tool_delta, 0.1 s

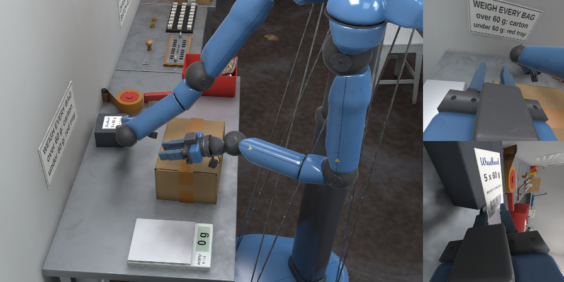R -278 1231 1547, -8 50 86, -5 -87 49, 30. L -121 1072 1224, -95 28 14, 14 -1 99, 36. Base. Camera 2112, 1 64 77, 100 -2 0

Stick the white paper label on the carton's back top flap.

R500500500500500500470 L500501500 B500500500
